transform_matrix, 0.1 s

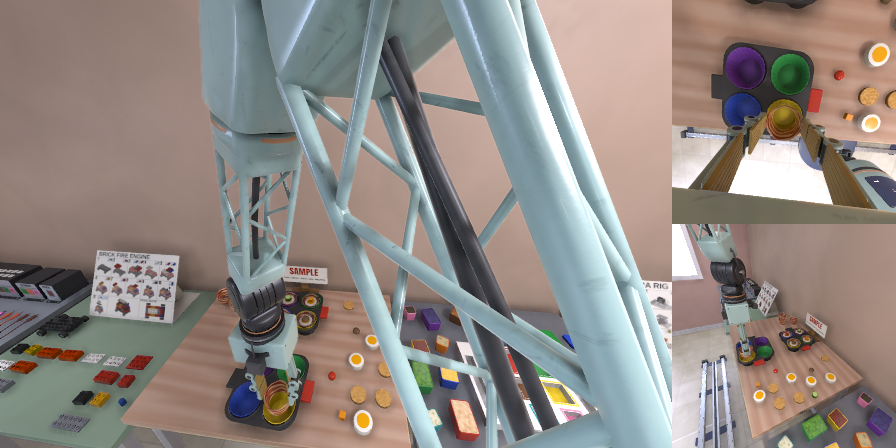R 384 411 959, 0 0 -100, -4 -100 0, 70. Base. Camera 71 221 1597, 89 11 -44, 12 -99 0
matrix: 0.999 -0.040 0.001 0.384 -0.040 -0.999 0.002 0.411 0.001 -0.002 -1.000 0.959; gripper: 0.070
base: 0.000 0.000 0.000

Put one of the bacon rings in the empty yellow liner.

matrix: 0.999 -0.040 0.002 0.384 -0.040 -0.999 0.002 0.411 0.001 -0.002 -1.000 0.948; gripper: 0.069
